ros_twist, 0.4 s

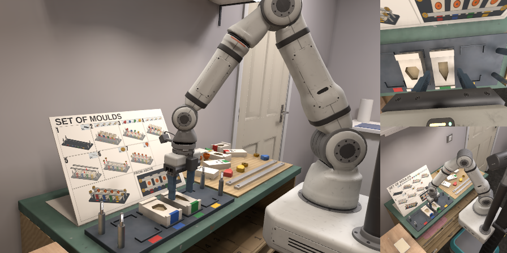R 397 260 941, 0 0 -100, 2 -100 0, 67. Base. Camera -123 848 1286, 64 -75 -18, -75 -66 6

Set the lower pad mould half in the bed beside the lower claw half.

twist: {linear: {x: 0.067, y: -0.147, z: 0.135}, angular: {x: 0.00, y: 0.00, z: 0.00}}
gripper: {position: 0.067}
cmd_vel: {linear: {x: 0.000, y: 0.000}, angular: {z: 0.000}}
